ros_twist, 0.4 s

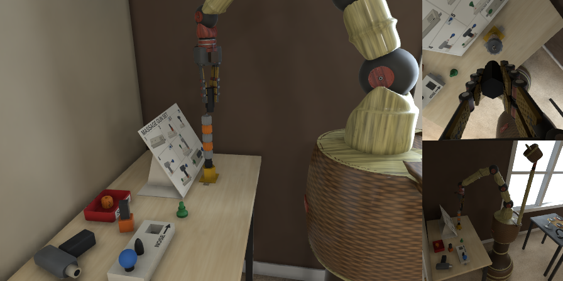R 531 -301 1119, 0 2 -100, -74 -67 -1, 28. Base. Camera 340 821 1370, 16 -92 -35, -99 -15 -4

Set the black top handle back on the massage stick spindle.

twist: {linear: {x: 0.005, y: -0.021, z: 0.001}, angular: {x: 0.00, y: 0.00, z: 0.00}}
gripper: {position: 0.000}
cmd_vel: {linear: {x: 0.000, y: 0.000}, angular: {z: 0.000}}
